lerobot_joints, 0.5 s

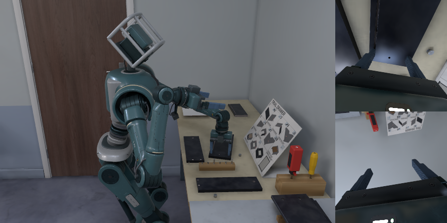R joints 16 50 50 139 -95 90 13, 360 -350 459, 91 34 -23, -33 94 5, 110. L joints 59 12 -73 76 -121 90 132, 484 25 28, -1 -2 -100, 96 -29 0, 84. Torso joints 379. Base. Camera 156 -1399 829, 3 93 -36, 100 -3 -1
{"right_j1.pos": 16.3, "right_j2.pos": 50.2, "right_j3.pos": 50.3, "right_j4.pos": 138.7, "right_j5.pos": -94.8, "right_j6.pos": 89.7, "right_j7.pos": 13.4, "right_grip.pos": 100, "left_j1.pos": 59.0, "left_j2.pos": 12.3, "left_j3.pos": -73.1, "left_j4.pos": 75.8, "left_j5.pos": -120.6, "left_j6.pos": 90.2, "left_j7.pos": 131.5, "left_grip.pos": 76, "t1.pos": 379.0, "forward.pos": 0.0, "left.pos": 0.0, "turn_left.pos": 0.0}

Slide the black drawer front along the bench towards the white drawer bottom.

{"right_j1.pos": 16.5, "right_j2.pos": 50.7, "right_j3.pos": 49.7, "right_j4.pos": 138.5, "right_j5.pos": -95.0, "right_j6.pos": 89.4, "right_j7.pos": 13.7, "right_grip.pos": 100, "left_j1.pos": 58.1, "left_j2.pos": 23.8, "left_j3.pos": -74.3, "left_j4.pos": 82.7, "left_j5.pos": -118.1, "left_j6.pos": 88.0, "left_j7.pos": 114.1, "left_grip.pos": 76, "t1.pos": 378.3, "forward.pos": 0.0, "left.pos": 0.3, "turn_left.pos": 0.0}
